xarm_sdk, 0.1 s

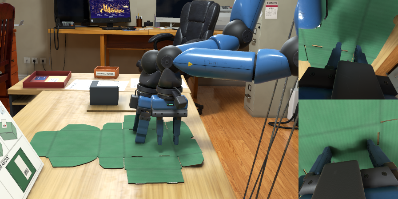R 505 -32 17, 18 1 -98, 4 -100 0, 90. L 429 85 41, 0 0 -100, -100 -3 0, 34. Base. Camera 542 1072 421, -6 -96 -26, -100 5 2
right.set_servo_cartesian([505.0, -31.9, 17.0, 180.0, -10.5, 2.6])
right.set_gripper_position(814)
left.set_servo_cartesian([428.7, 85.4, 40.7, 179.9, 0.1, -88.1])
left.set_gripper_position(308)
base.move(0.0, 0.0, 0.0)

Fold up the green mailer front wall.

right.set_servo_cartesian([501.8, -34.1, 7.0, 179.8, -10.1, 3.0])
right.set_gripper_position(815)
left.set_servo_cartesian([433.4, 85.8, 25.5, 180.1, 0.1, -88.1])
base.move(0.2, 0.0, 0.0)
